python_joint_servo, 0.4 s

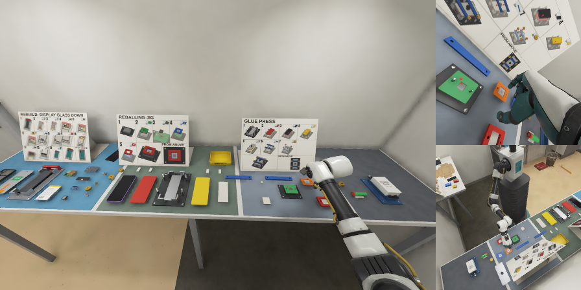R joints 19 42 84 25 -67 5, 507 -556 72, -4 -21 -98, 98 -21 1, 42, tips 15 8 124, 15 86 125, 6 44 74, -10 40 66, -21 39 59. Torso joints 363. Base. Camera 91 -21 657, 79 -14 -60, -17 -99 0
arm.servo_j([0.326, 0.737, 1.467, 0.440, -1.165, 0.091])
arm.gripper.move(0.042)
arm.move_thumb(0.015, 0.008, 0.124)
arm.move_index(0.015, 0.086, 0.125)
arm.move_middle(0.006, 0.044, 0.074)
arm.move_ring(-0.010, 0.040, 0.066)
arm.move_little(-0.021, 0.039, 0.059)
torso.move(0.363)
base.move(0.000, 0.000, 0.000)

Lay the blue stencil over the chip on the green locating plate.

arm.servo_j([0.526, 0.688, 1.087, 0.241, -0.976, -0.153])
arm.gripper.move(0.041)
arm.move_thumb(0.014, 0.008, 0.124)
arm.move_index(0.015, 0.085, 0.125)
arm.move_middle(0.006, 0.044, 0.075)
arm.move_little(-0.021, 0.039, 0.060)
